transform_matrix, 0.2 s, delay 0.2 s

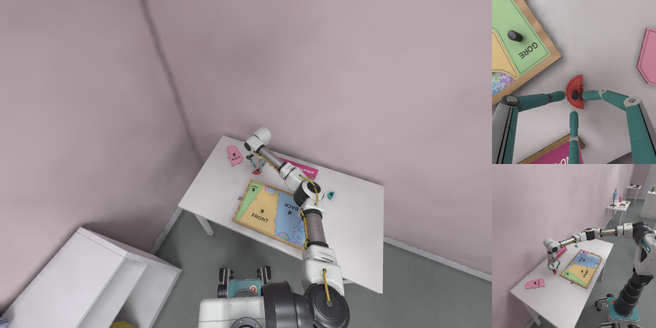R 732 -110 49, -1 -1 -100, 100 3 -1, 33, tips 0 -23 199, 20 11 199, -20 12 200. Base. Camera 85 -7 1061, 56 -2 -83, -4 -100 0
matrix: -0.026 1.000 -0.012 0.732 1.000 0.025 -0.006 -0.110 -0.006 -0.012 -1.000 0.049; gripper: 0.033; thumb: 0.000 -0.023 0.199; index: 0.020 0.011 0.199; middle: -0.020 0.012 0.200
base: 0.000 0.000 0.000

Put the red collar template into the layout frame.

matrix: -0.041 0.999 -0.001 0.737 0.999 0.041 -0.006 -0.106 -0.006 -0.001 -1.000 0.046; gripper: 0.034; index: 0.019 0.011 0.199; middle: -0.021 0.012 0.200
